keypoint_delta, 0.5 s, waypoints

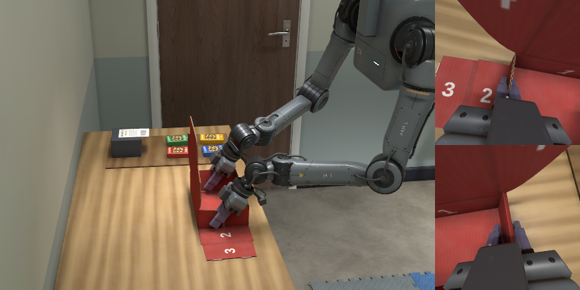R -25 914 1648, -54 84 3, -13 -12 98, 30. L -2 923 1422, -59 81 -9, -15 0 99, 7. Base. Camera 948, 0 42 91, 100 -1 0

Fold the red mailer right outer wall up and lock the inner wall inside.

R499499503498498517502502487 L503506499500501493499501507 B500501500
